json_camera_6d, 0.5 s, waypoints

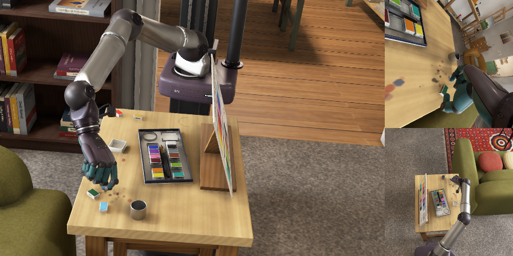R -248 150 1237, -28 92 27, 78 38 -50, 22, tips 17 21 106, 16 73 108, 6 44 75, -10 40 66, -21 39 60. Base. Camera 818, 9 -85 -52
{"arm": {"position": [-0.248, 0.150, 1.237], "rotation": [0.563, -0.069, 0.823, 0.777, 0.383, -0.499], "gripper": 0.022, "thumb": [0.017, 0.021, 0.106], "index": [0.016, 0.073, 0.108], "middle": [0.006, 0.044, 0.075], "ring": [-0.010, 0.040, 0.066], "little": [-0.021, 0.039, 0.060]}, "base": [0.000, 0.000, 0.000]}

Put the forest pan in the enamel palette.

{"arm": {"position": [-0.256, 0.159, 1.232], "rotation": [0.586, -0.040, 0.809, 0.754, 0.393, -0.526], "gripper": 0.022, "thumb": [0.017, 0.022, 0.106], "index": [0.016, 0.073, 0.108], "middle": [0.006, 0.044, 0.075], "ring": [-0.010, 0.040, 0.065], "little": [-0.021, 0.039, 0.059]}, "base": [0.000, 0.000, -0.001]}
